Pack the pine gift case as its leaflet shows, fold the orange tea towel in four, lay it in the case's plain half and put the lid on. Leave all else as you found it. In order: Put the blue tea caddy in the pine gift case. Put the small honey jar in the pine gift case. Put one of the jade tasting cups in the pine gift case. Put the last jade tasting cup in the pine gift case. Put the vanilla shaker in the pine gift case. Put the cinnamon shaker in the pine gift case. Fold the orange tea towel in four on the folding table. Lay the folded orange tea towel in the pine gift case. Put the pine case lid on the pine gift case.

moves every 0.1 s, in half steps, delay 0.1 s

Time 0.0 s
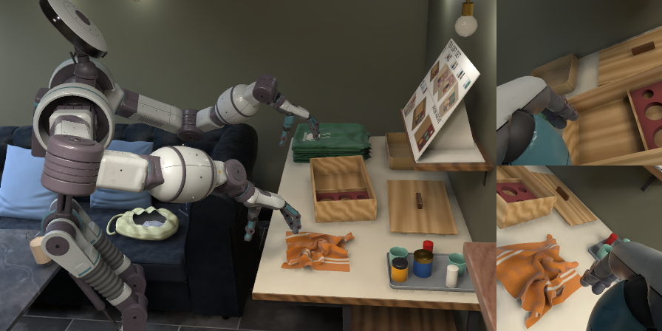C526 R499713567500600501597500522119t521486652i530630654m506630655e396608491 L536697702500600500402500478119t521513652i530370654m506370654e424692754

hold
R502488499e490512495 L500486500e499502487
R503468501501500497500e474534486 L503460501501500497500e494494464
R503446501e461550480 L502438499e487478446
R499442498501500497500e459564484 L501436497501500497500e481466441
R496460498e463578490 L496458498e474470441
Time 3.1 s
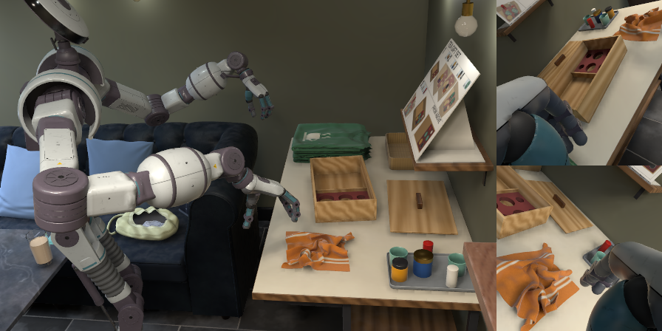C526 R499702567500600501597500522119t521486652i530630654m506630655e386627488 L498692771501600500429501570034t522471653i530417655m506416654e380683789

L465506568499528503500t500497500i500502500
L475504547501520502500t501488498i500508498m500504499
L485502529501512502500t500498500i500499500m500501500
L493500514
Lm500498501
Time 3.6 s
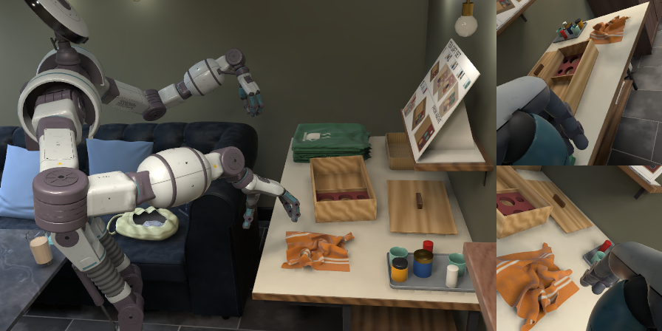C526 R499702567500600501597500522119t521486652i530630654m506630655e386627488 L490693785501600500443500582026t522465653i530419654m506418654e376678795

hold
L500500500500500500500m500499500
hold
R501500502
R501502502
R503506505
R503510508500502500500
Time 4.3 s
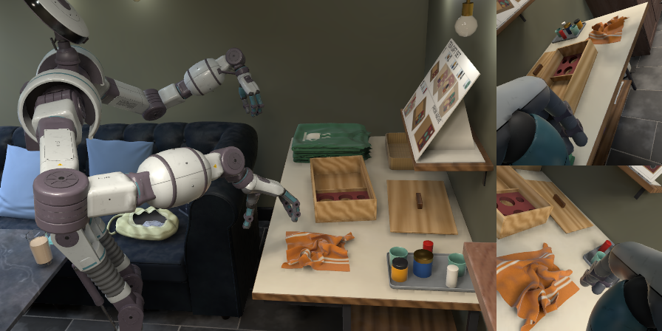C526 R499702568500600501597500522119t521486652i530630654m506630655e386628488 L490693785500600500443500582030t521467653i530417655m506417655e376678795

R503514512499502503500
R505514516499502503500
R507518522
R510518527501502502500
R510520534
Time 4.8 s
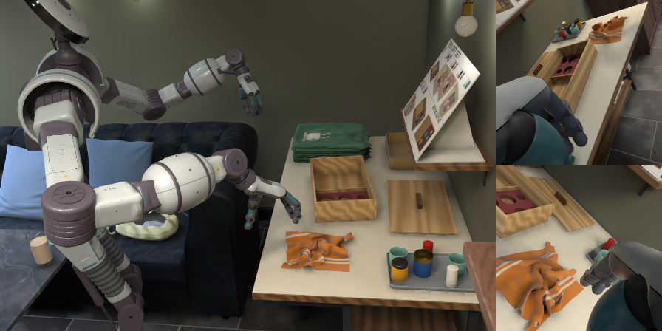C526 R500706572498600501598502521119t521486652i530630654m506630655e388642491 L490693785500600500443500582030t521467653i530417655m506417655e376678795

R512520542499500503500
R512520549499500503500
R514518555499500503500 L500500500
R515516561499500503500e536578548
R515512569499498503500e540580555
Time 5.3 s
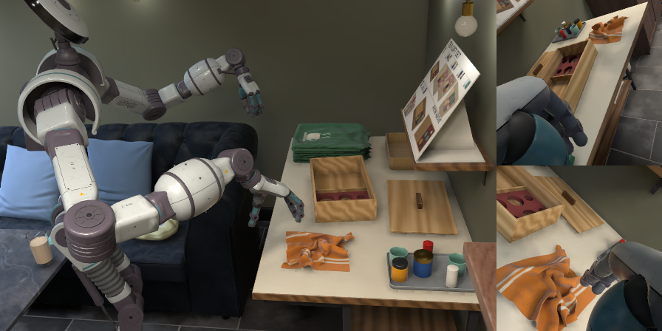C526 R503710582496600501598504520119t521486652i530630654m506630655e394657498 L490693785500600501443500582030t521467653i530417655m506417655e376678795

R512508575500498504500e543576560
R515502579499498503500e546568565
R515498583499496503500e549562569
R512494585497494502500e549556573
R510492586497494502500e549550573
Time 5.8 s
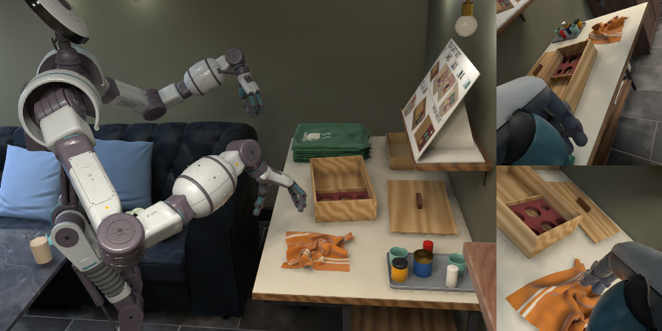C526 R507712601492600501597507522119t521486652i530630654m506630655e405675514 L490692785500600501443500582030t521467653i530417655m506417655e376678795

R509486585498496501500e549542573
R508484580498496501500e545538571
R506482577498494501500e542532570
R505478571498494501500e539524565
R500480564498496501500e535518558
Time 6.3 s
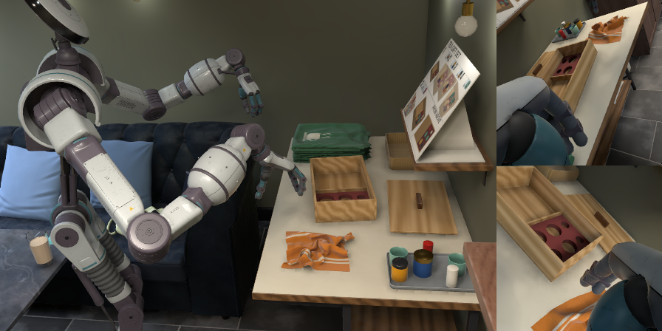C526 R509708622491600499596509527119t521486652i530630654m506630655e418686533 L490693785500600500443500582030t521467653i530417655m506417655e376678795

R499482555498496501500e531514552
R501482547e525510543
R501486535497498499500e520506535
R500490526499498498500e513504525
R498494515500498500500e509504513
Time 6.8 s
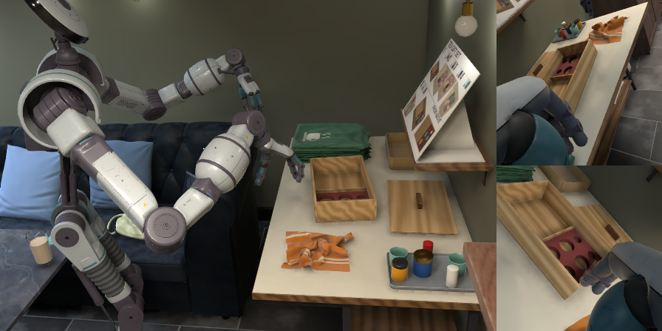C526 R509704636490599497595510529119t521486652i530630654m506630655e425690545 L490693785500600500443500582030t521467653i530417655m506417655e376678795

hold
hold
hold
hold
hold
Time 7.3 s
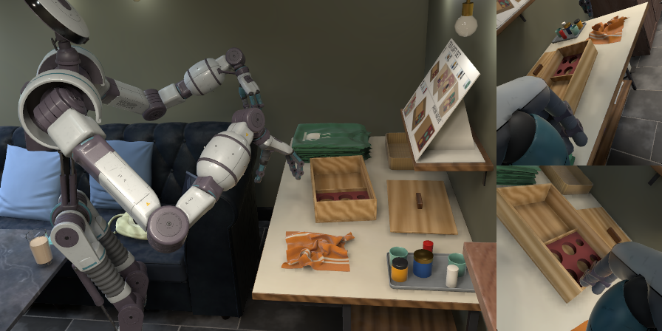C526 R509703638490599497595510530119t521486652i530630654m506630655e426690547 L490693785500600500443500582030t521467653i530417655m506417655e376678795

B505500495
B516500487
B529500476
B541499466
B552498457
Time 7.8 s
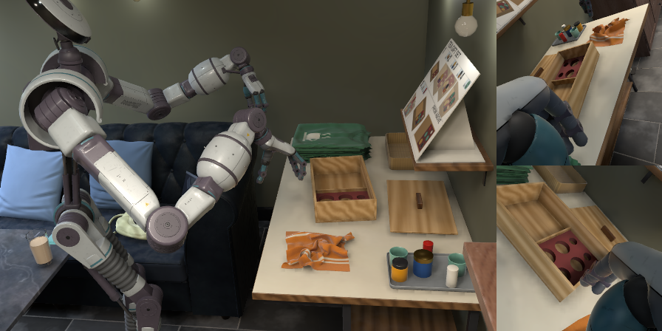C526 R515702631491600497596510526119t521486652i530630654m506630655e429690544 L502692779501600500447500585030t521467653i530417655m506417654e395678794

B560498450
B565498446
B567497443
B567497443
B565497445
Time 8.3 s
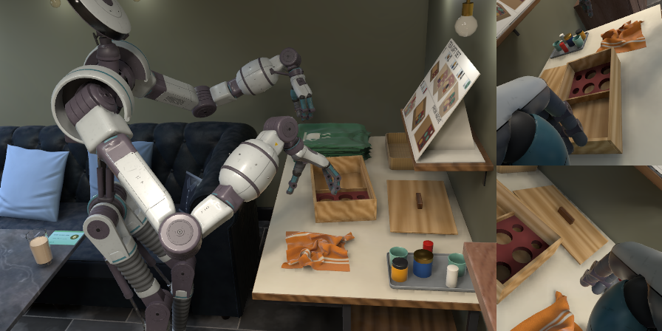C526 R538703606490599499599510509119t521486652i530630654m506630655e438690535 L551693754500600500462500592030t521467653i530417655m506417654e442678787

B560498449
B553498455
B544499463
B533500473
B520500483
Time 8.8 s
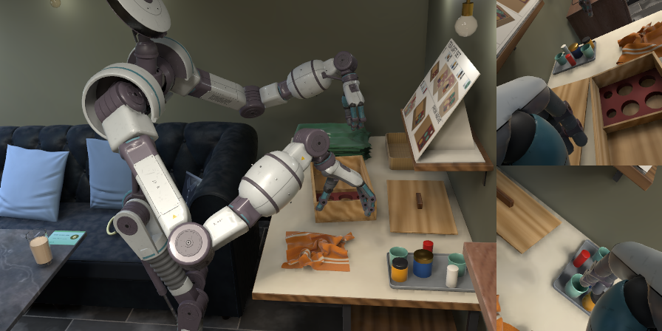C526 R557703575489599501599511492119t521486652i530630654m506630655e445690523 L596693719500600500478500598030t521467653i530417655m506417655e493678771

hold
hold
hold
hold
hold
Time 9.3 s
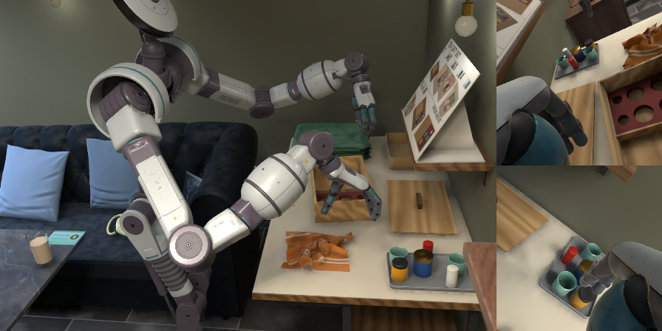C526 R558702570490599501599510489119t521486652i530630654m506630655e446690521 L601692713501600500481500598030t521467653i530417655m506417655e501678768

hold
hold
hold
hold
hold
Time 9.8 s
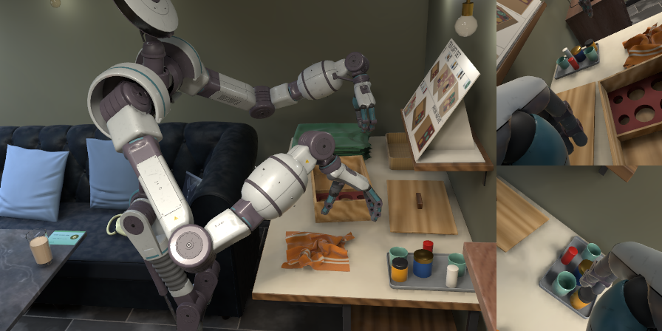C526 R559703570490599501599510489119t521486652i530630654m506630655e446690521 L601693712501600500481500598030t521467653i530417655m506417655e501678768

R502502499
R511504498t500503501i500497501m500496500
R518508495t500507501i500493501m500493500
R536518494t500510501i500490501m500490500
R554528487t500511500i500490500m500489500
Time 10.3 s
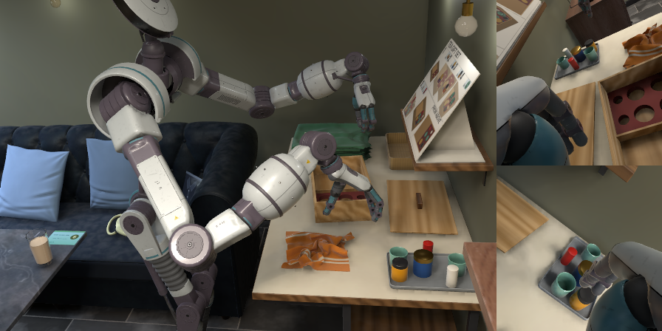C526 R561704570490599501599510489117t521489653i530626655m506627654e447690521 L602693712501600500481500598030t521467653i530417655m506417655e501678768

R573536484t500510500i500490500m500489500
R587540480t500510500i500490500m500489500
R593544479t500511500i500489500m500489500
R595546477t500502500i500497500m500495500
R595546477t500508500i500498500
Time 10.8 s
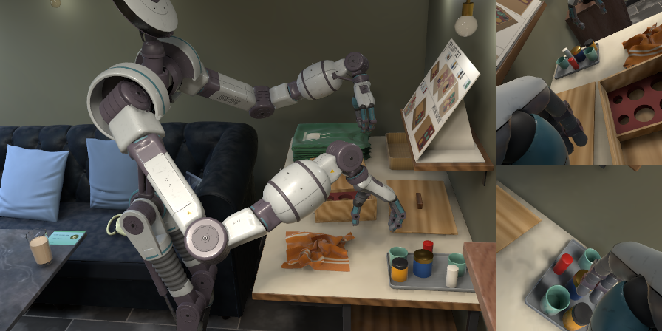C526 R580713566489599502599512489083t522506653i530609655m506610654e458690528 L602693712501600500481500598030t521467653i530417655m506417655e501678768

R596546479t500501500m500499500
R594546480t500504500i500496500m500495500
R591546480t500503500
R580538480i500496500
R566530484t500508500i500496500m500498500
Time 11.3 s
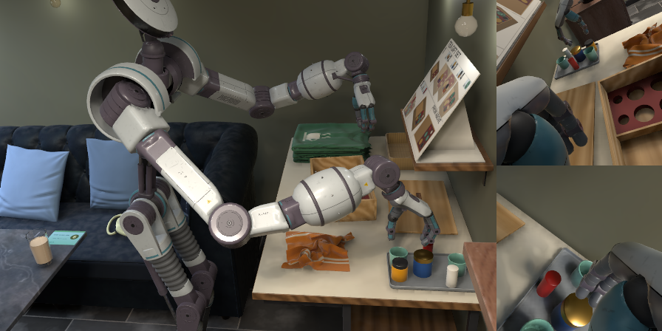C526 R604725560488599502599512489073t522511653i530605655m506604654e474686539 L601693712501600500481500598030t521467653i530417655m506417655e501678768

R545520488498500497500t501517499i500490499m500495499
R527514494t500501500i500499500m500499500
R512506497t499494500i500502500m500501500
Rt499490500
hold
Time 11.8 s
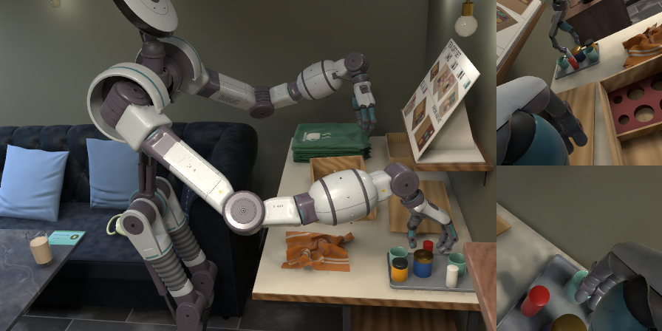C526 R615730558489599501599511489062t522518653i530601655m506601654e482682546 L602693712501600500481500598030t521467653i530417655m506417655e501678768

hold
R494508499
R491518496
R489532498
R493540497
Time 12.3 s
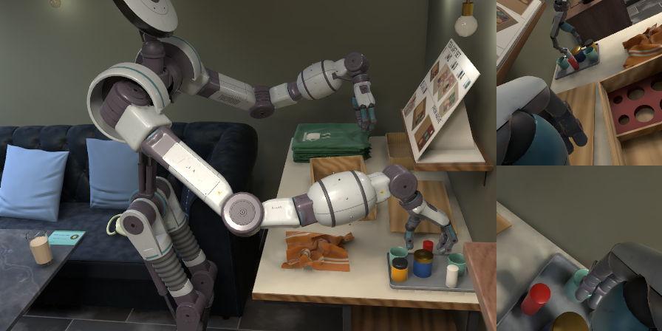C526 R614732558489599501599511489069t521513653i530602655m506602654e481683545 L602693712500600500481500598030t521467653i530417655m506417655e501678768

R497538499
R500528500e497504499
R500514500e498500497
hold
hold
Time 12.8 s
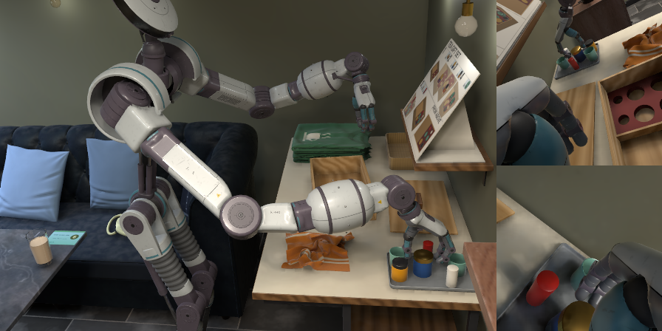C526 R613740557489599501599511489069t521513653i530602655m506602654e479685546 L602693712500600500481500598030t521467653i530417655m506417655e501678768

Rt500504500i500498500m500498500
Rt500507500i500495500m500495500
Rt500510500i500492500m500492500
Rt500511500i500490500m500490500
Rt500501500i500499500m500499500
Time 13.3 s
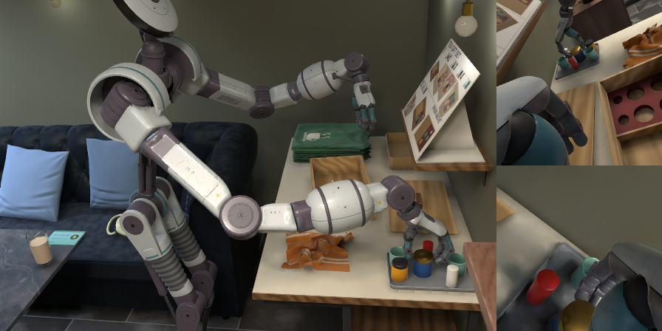C526 R613740557490599501599511489058t521519653i530598655m506598654e479685546 L601693712500600500481500598030t521467653i530417655m506417655e501678768

Rt500503500i500498500m500501500
Rt501508499i500495499m500500499
Rt501512498i500492498m500497499
hold
R500490500t501513498i500490499m500495500
R500478500
